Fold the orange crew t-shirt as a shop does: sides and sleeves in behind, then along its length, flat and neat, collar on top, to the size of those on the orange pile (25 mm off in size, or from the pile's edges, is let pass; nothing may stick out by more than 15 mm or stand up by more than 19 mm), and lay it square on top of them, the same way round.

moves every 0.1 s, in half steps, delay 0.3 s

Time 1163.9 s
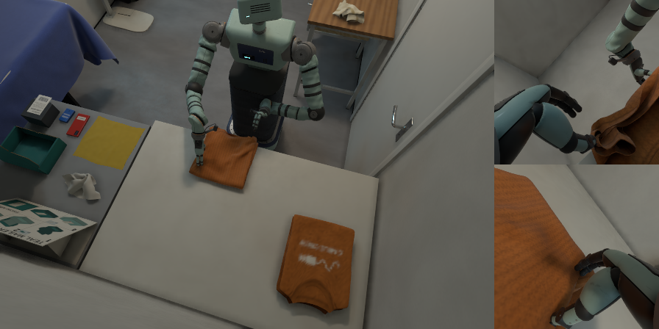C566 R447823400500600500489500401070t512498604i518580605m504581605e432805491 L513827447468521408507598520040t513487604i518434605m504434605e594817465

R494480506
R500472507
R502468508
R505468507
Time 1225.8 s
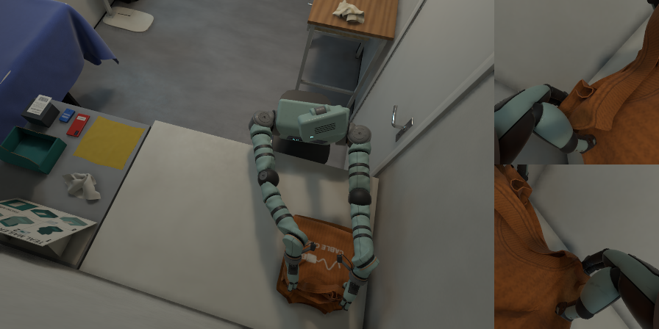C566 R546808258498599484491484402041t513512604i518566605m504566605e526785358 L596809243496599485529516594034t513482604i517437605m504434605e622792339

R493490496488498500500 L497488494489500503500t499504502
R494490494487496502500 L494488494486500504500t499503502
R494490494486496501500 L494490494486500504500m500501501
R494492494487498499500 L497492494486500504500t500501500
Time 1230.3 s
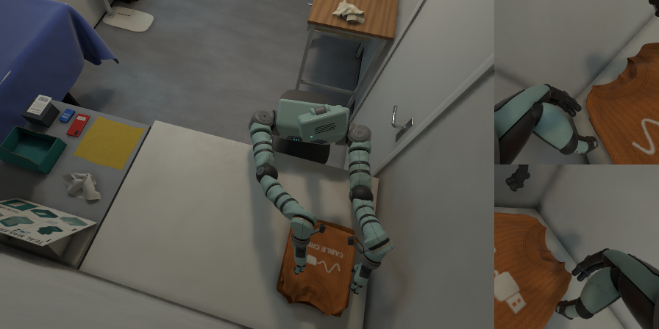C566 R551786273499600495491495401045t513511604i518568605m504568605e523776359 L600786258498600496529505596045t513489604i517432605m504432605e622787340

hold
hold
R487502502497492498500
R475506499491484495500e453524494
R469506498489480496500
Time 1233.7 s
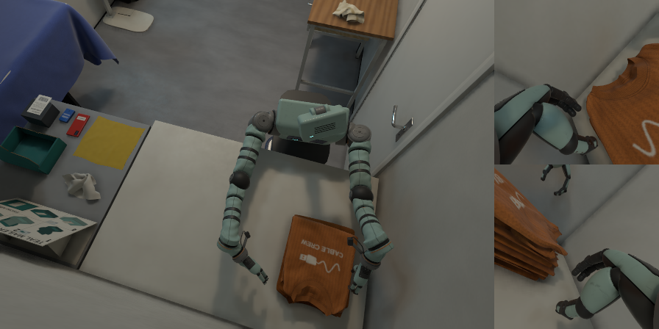C566 R516811263533588466560452436045t513511604i518568605m504568605e495801361 L600786258498600495529505596044t513489604i517432605m504432605e622786340

L487514474484500504500t500498501i500505500m500505500
L487514474483500506500t500498500
L488514472483500506500t500501500i500502500m500501500
L488516472483500506500t500493498i500506499m500503499
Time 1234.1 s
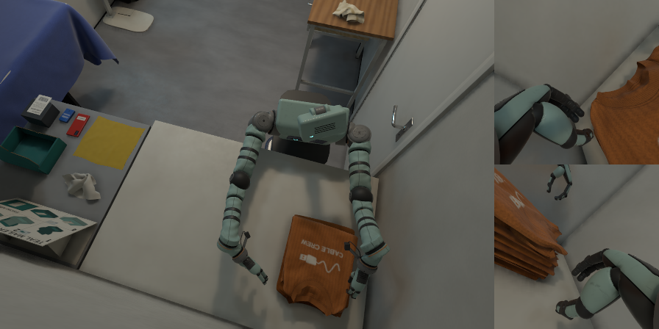C566 R516811262533588466560452436045t513511604i518568605m504568605e495800361 L597789251496599485528516595019t513477604i517445605m504445606e622789339

L488520472483500506500t500498500i500501500m500501500
L488524472481500505500t500496499i500503499m500502499
L488526472481500505500t500501501i500498500m500499500
L486528471483502506500
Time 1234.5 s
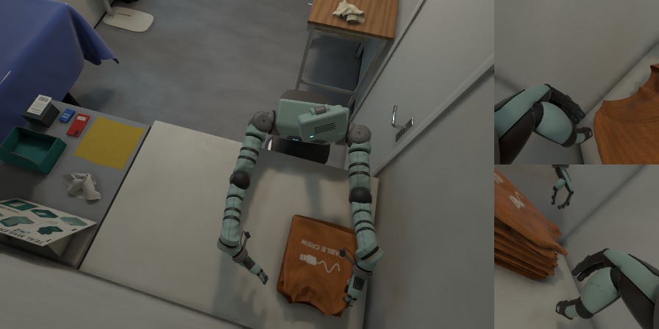C566 R516811262533588466560452436045t513511604i518568605m504568605e495800361 L594793244492596474528527592015t513476604i517447605m504447606e623792339

L486528471483502506500
L489524475484500504500
L495512488489498503500
L499502502495500501500
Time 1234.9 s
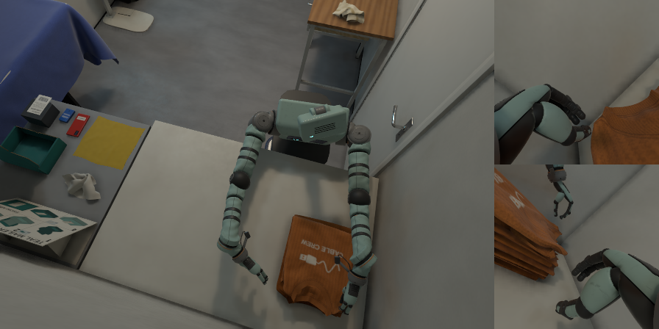C566 R516811262533588466560452436045t513511604i518568605m504568605e495800361 L591799235488591461527541587011t513473604i517449605m504448605e622795339

hold
hold
hold
hold
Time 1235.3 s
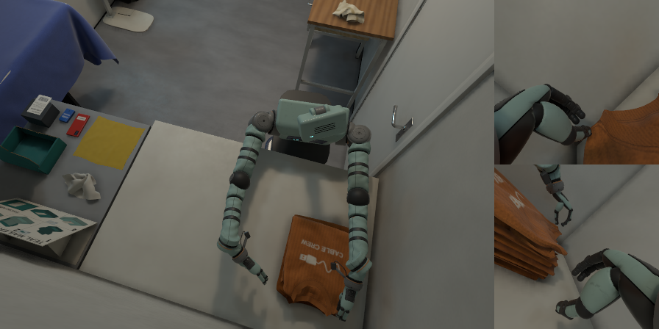C566 R516811262533588466560452436045t513511604i518568605m504568605e495800361 L589803230486587453526549584013t513474605i517448605m504448605e621792340

L501500510
L503504511
L502506513
L501508510
L501508510501500498500
L503508511
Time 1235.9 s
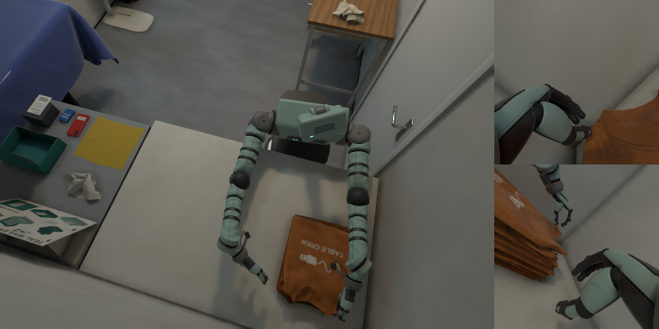C566 R516811262533588466560452436045t513511604i518568605m504568605e495800361 L589804230486587453526549583013t513474605i517448605m504448605e621794339

L503508511502500501500
L501508510
L501508510
L502508508
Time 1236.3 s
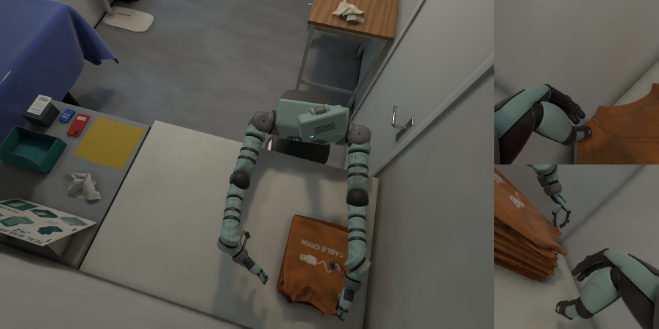C566 R516811262533588466560452436045t513511604i518568605m504568605e495800361 L589806231486588454526548584013t513474605i517448605m504448605e621796339

L502508508501498498500
L501508510
L501508510
L502504508
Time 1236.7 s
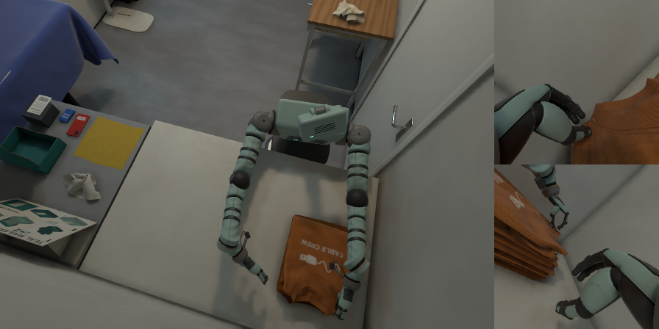C566 R516811262533588466560452436045t513511604i518568605m504568605e495800361 L589809231486588454526548584013t513474605i517448605m504448605e622798339

L502500508
Lt499501500
hold
L502498508
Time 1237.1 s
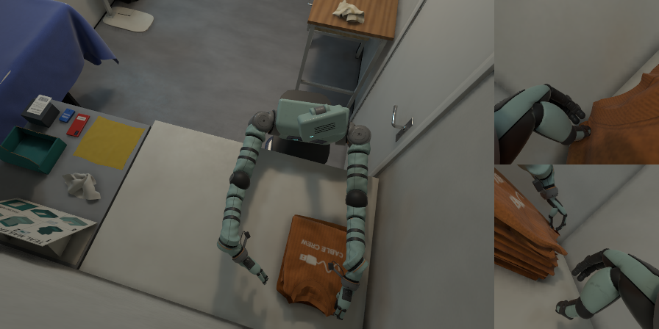C566 R516811262533588466560452436045t513511604i518568605m504568605e495800361 L589811231487588455525547585012t513473605i517448605m504448605e621799340

hold
Lt500502500
L502502508
L503504506t499503500
L501504505t499503501
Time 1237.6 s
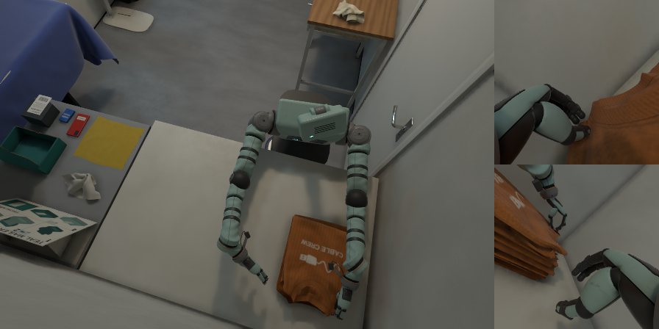C566 R516811262533588466560452436045t513511604i518568605m504568605e495800361 L589811231487588455525547585011t513472604i517448605m504448605e622800340

L501506505t499504501
L501510505500502500500
L501498505500500500500t499505501
hold
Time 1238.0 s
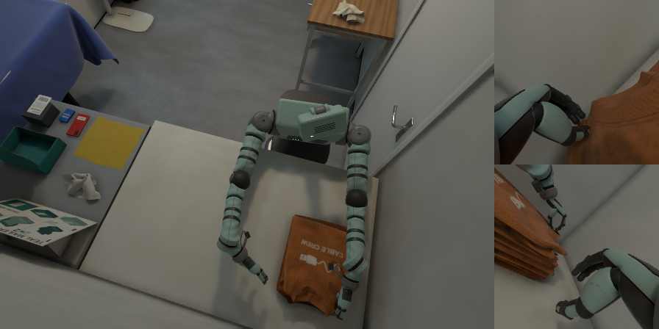C566 R516810263533588466560452436045t513511604i518568605m504568605e495800361 L589811231487588455525547585011t513472604i517448605m504448605e622800340

L501500505t500506502
hold
hold
Lt500506501
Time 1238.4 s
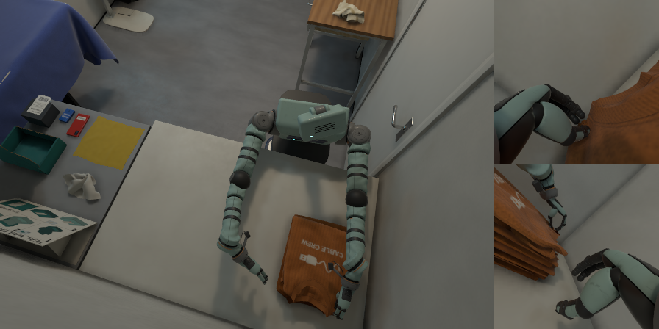C566 R516811263533588466560452436045t513511604i518568605m504568605e495800361 L589811231487588455525547585011t513472604i517448605m504448605e621799340

hold
L503496506499502502500
L503492506
L503488506t499506501
L503484506
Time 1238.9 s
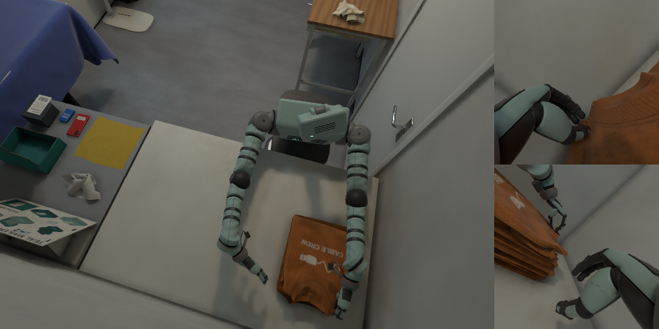C566 R516811263533588466560452436045t513511604i518568605m504568605e495800361 L589811231487588455525547585012t513472604i517448605m504448605e621799340

L502482508t499503501
L501480510497502501500
L501480510t500497499
L501482510499500502500t501495499
